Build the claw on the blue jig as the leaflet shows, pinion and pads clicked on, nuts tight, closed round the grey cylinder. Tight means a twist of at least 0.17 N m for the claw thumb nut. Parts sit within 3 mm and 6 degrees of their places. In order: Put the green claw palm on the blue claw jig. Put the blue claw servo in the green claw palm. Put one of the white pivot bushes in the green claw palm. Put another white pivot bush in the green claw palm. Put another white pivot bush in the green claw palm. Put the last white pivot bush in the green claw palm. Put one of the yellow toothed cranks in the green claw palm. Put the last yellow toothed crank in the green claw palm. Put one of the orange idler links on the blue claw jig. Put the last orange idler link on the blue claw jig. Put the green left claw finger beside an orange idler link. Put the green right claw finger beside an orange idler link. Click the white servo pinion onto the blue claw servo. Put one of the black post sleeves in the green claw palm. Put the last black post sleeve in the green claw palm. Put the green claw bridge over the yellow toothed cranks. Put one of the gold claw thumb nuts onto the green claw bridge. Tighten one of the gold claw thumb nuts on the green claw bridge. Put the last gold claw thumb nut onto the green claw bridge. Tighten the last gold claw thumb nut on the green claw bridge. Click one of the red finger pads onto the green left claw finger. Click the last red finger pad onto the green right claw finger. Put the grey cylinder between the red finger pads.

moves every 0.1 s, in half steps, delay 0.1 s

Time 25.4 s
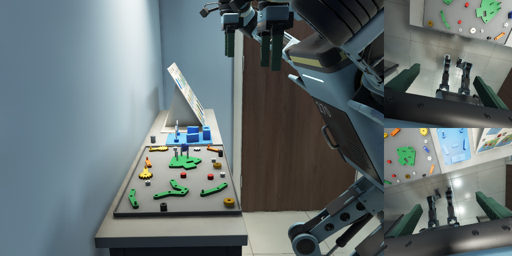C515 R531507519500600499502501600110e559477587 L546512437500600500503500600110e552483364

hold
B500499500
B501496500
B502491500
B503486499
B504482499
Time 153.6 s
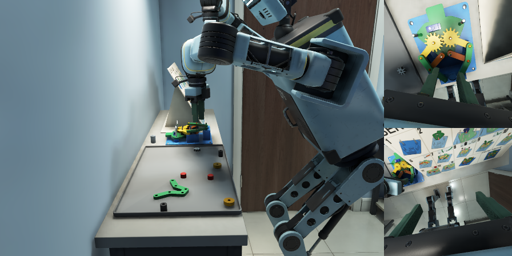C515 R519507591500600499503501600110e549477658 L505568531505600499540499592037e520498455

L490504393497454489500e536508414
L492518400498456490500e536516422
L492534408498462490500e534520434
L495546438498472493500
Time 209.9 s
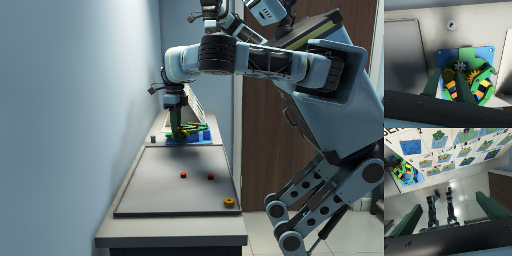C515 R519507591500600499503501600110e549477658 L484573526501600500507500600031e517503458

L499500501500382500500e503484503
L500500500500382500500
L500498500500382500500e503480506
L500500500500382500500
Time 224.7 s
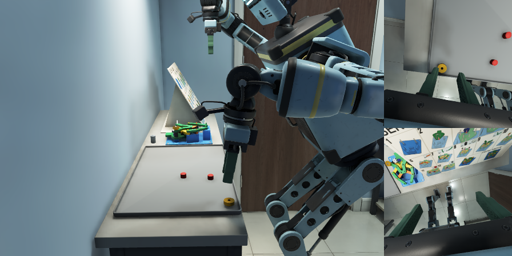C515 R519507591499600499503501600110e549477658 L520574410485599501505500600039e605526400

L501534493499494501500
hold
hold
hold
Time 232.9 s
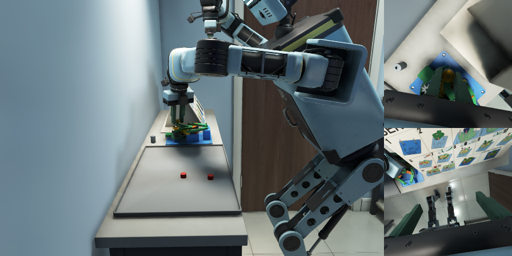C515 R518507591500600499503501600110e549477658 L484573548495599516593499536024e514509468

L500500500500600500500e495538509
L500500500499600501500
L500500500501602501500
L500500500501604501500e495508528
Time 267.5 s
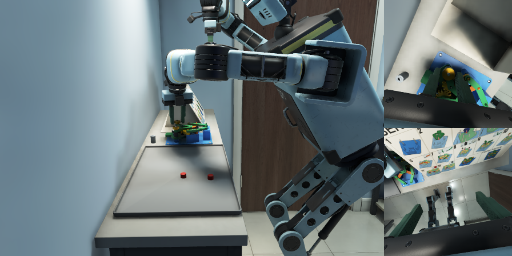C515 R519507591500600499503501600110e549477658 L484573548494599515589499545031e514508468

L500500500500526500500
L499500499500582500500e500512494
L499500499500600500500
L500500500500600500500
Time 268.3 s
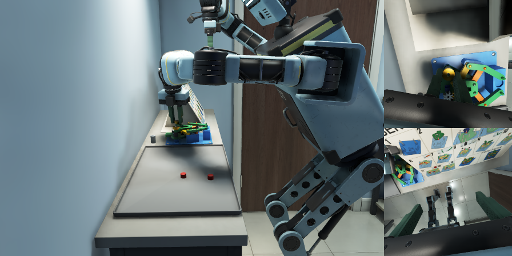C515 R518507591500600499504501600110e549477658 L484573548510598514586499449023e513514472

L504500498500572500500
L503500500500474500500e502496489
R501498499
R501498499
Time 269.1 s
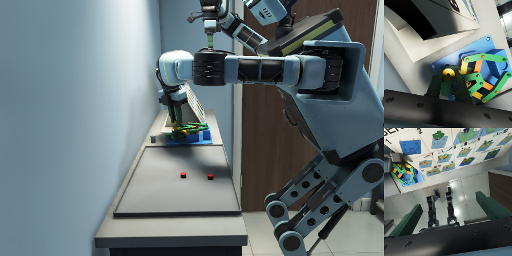C515 R518507591500600499503501600110e549477658 L484573548512598513577499436023e513514473

L504498501499542499500
L504498501499540499500
L504498501499524499500
L503500500500510500500
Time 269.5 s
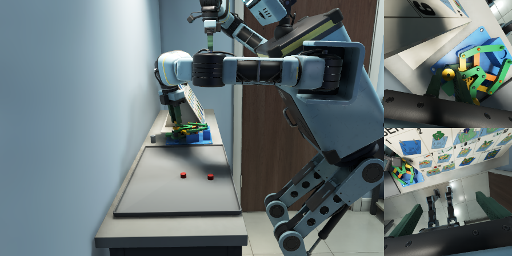C515 R518507591500600499503501600110e549477658 L484573548515598509557498418024e513515476

hold
hold
L503500500500518497500
L503500500500534497500
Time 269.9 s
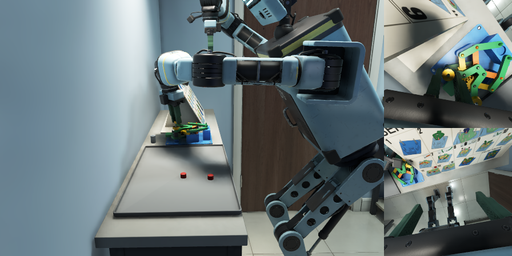C515 R518507591500600499503501600110e549477658 L484573548515598508555499416024e513515476

L503500497500540500500e499494513
L501500499500536500500
L501500499500522500500
hold
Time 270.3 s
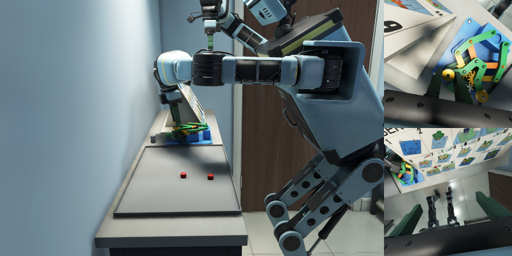C515 R518507591500600499503501600110e549477658 L484573548518598505531499405023e512515479

hold
L501500499497468500510
L501500499497434500508
L501498499500422500500
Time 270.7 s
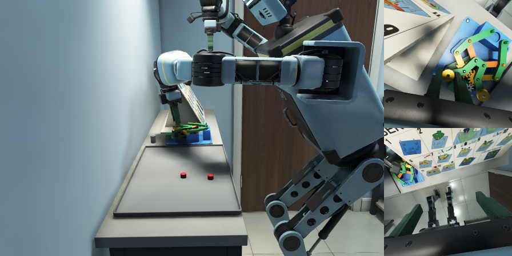C515 R519507591500600499503501600110e549477658 L484573548517598506545498411033e513515477

L500498500500420500500e504490469
L497500500500420500500
L499500501500428500482
L500500500500468500500
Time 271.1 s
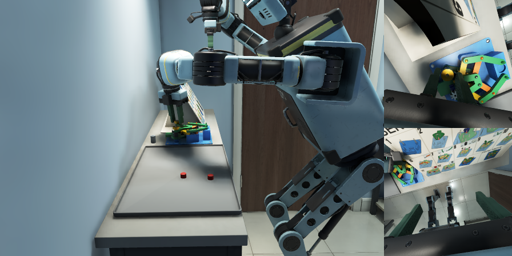C515 R519507591500600499503501600110e549477658 L484573548510598514587498452025e513514471

L501500499500510500500
L501500499500530500500e499500507
L503500500500532500500
L501500501500534500500
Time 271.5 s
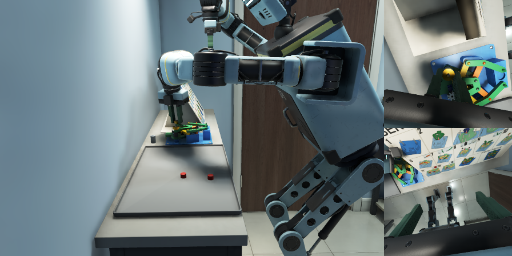C515 R518507591500600499503501600110e549477658 L484573548510598514585499447022e513514472

L504500501499534499500
L504500501499526499500
L504500501501520499500
L503500500501516499500
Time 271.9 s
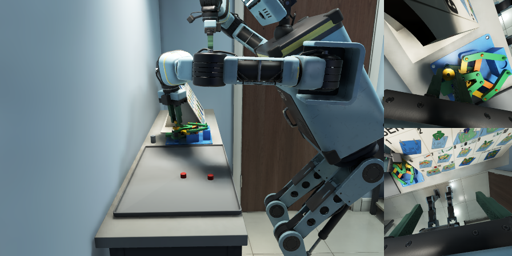C515 R518507591500600499503501600110e549477658 L484573548513599511573498432023e513515474

L503500500500514500500
L503500500499514499500
L503500500499512499500
L503500500500508500500
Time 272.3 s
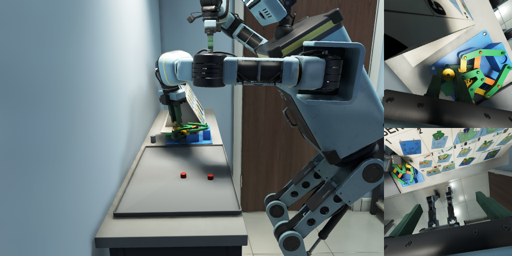C515 R518507591500600499503501600110e549477658 L484573548514598510567498426023e513515475

hold
hold
L503500500500502500510
hold
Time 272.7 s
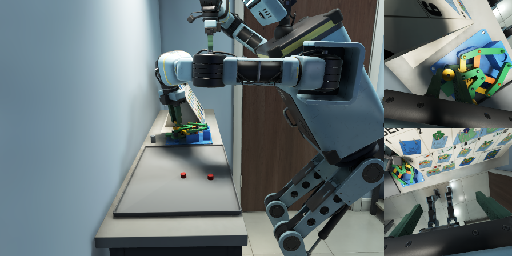C515 R518507591500600499503501600110e549477658 L484573548514598510566499425023e513515475

hold
hold
L499492499
L499476499e500482503
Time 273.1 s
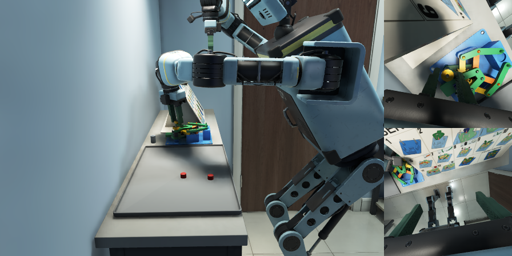C515 R519507591500600499503501600110e549477658 L484573548514598510565498424033e513515474

L502464480e503476481
L506462443499500501500e509476446
L508472409499500501496e516480417
L510484389497498503500e524486403
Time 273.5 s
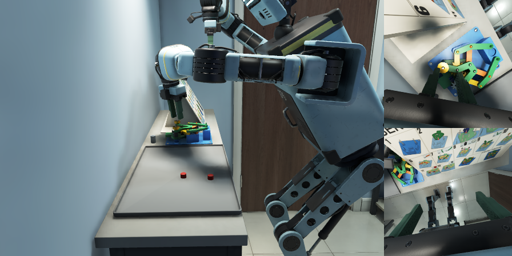C515 R519507591500600499504501600110e549477658 L485566540513599510565499424033e515510464

L509496381496498504500e533498397
L511500379494500503500e539500402
L512498381496500502500e544496408
L512500381496498504500e550500410
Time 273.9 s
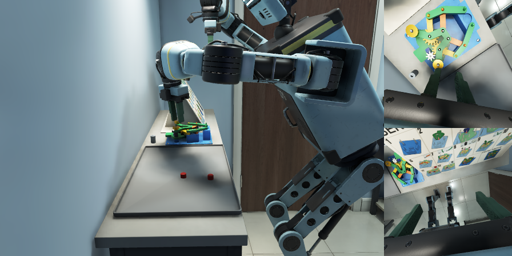C515 R519507591499600499503501600110e549476658 L487564514510599507566499425029e523509442

L511500379496498504500e555502414
L509498381494498503500
L509498381494498503500
L511500379496498504500
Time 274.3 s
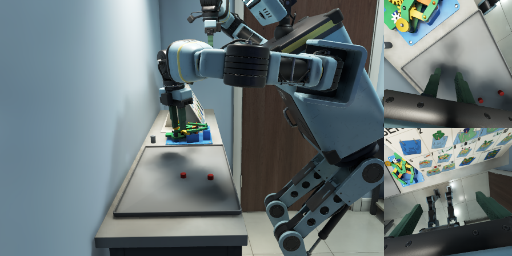C515 R519507591499600499503501600110e549477658 L489564488507600504567498426029e537510424

L511500379496500504500e567506436
L511502382494500503500e570504448
L510516389494498503500e565510454
L509542396496498504500e561520461
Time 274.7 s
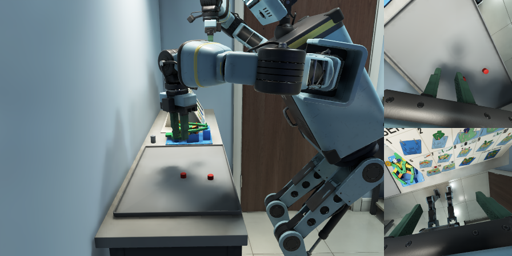C515 R519507591500600499503501600110e549477658 L492565462504600501568498426029e552512412

L507556422496498504500
L504562457
L501548484
L500524497
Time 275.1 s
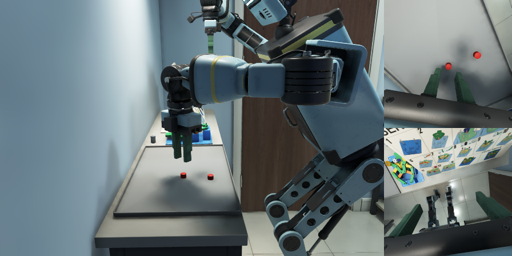C515 R519507591500600499503501600110e549477658 L493576448502600499569498427029e558516408

hold
hold
L499516501
L500530503
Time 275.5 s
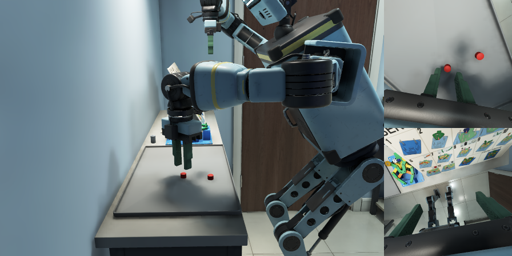C515 R519507591500600499503501600110e549477658 L493578448501600499569498427029e558517408

L501534501
L500526500
L500516500
L500506500500500503471
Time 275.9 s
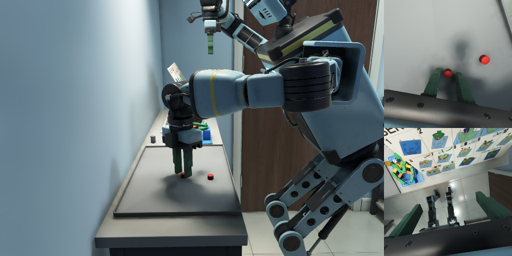C515 R519507591500600499503501600110e549477658 L493585448502600499569498427029e558519408

hold
L500498500500500500500
hold
L500496500
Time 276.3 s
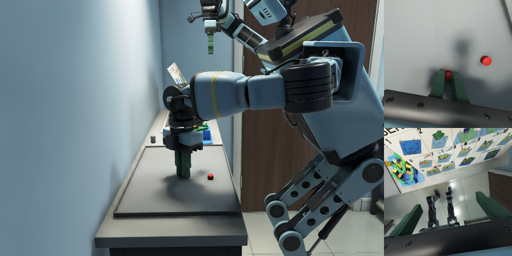C515 R519507591500600499503501600110e549477658 L493585448501600499569499427014e558519408

L501474501
L500446506
L502420521
Re499500499 L510410542e486468509
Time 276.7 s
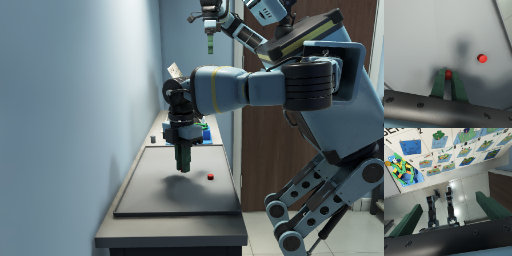C515 R519507591500600499503501600110e549477658 L493577449501600499569499427013e558516408

L517426573e474468517
L521454598e460476526
L524480612e448486533
L526494616501498499500e442488542
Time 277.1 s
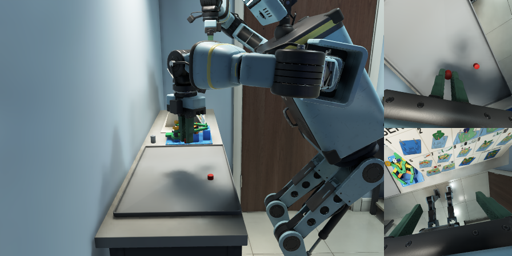C515 R519507591500600499504501600110e548477658 L497563466501600499569499427013e550511413

L526502616e440486548
L526502616e437484556
L527500618
L527500618500498500500
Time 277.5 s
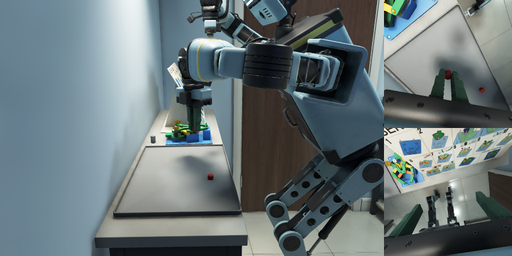C515 R519507591500600499503501600110e548477658 L503563492501600499569498428013e536508426

L526500616
L526502616e441484590
L524508615
L523512608
